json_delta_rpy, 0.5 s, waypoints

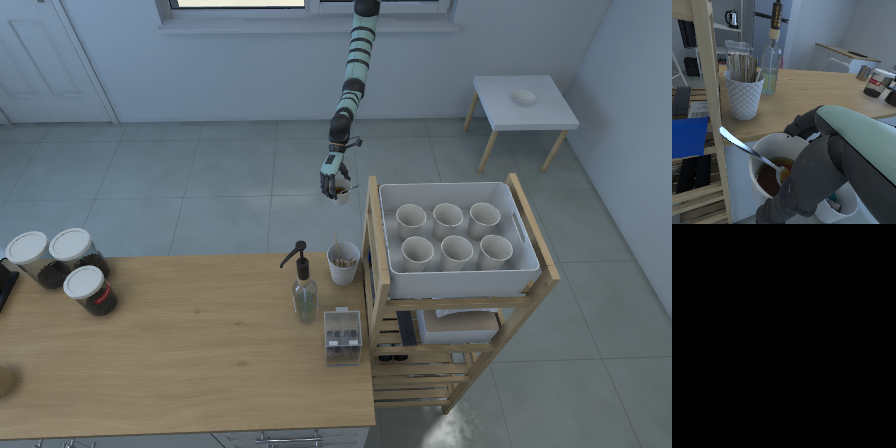R 203 -765 1000, 38 -15 -91, -24 -97 6, 80, tips 15 0 125, 25 94 125, 5 95 126, -15 90 122, -37 88 109. Base. Camera 594 -1762 2142, -24 57 -78, 92 39 1

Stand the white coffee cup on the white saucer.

{"arm": {"position": {"x": 0.2, "y": -0.8, "z": 1.3}, "rotation": {"roll": 0.2, "pitch": 0.2, "yaw": 0.1}, "grip": 0.68, "thumb": {"thumb_x": 2.3, "thumb_y": 25.0, "thumb_z": 1.1}, "index": {"index_x": -1.9, "index_y": -21.3, "index_z": 0.4}, "middle": {"middle_x": 0.0, "middle_y": -9.6, "middle_z": -0.3}, "ring": {"ring_x": -0.2, "ring_y": -0.4, "ring_z": 0.0}, "little": {"little_x": -0.2, "little_y": -1.0, "little_z": 0.6}}, "base": {"forward": -34.3, "left": 55.3, "turn_left": 4.4}}
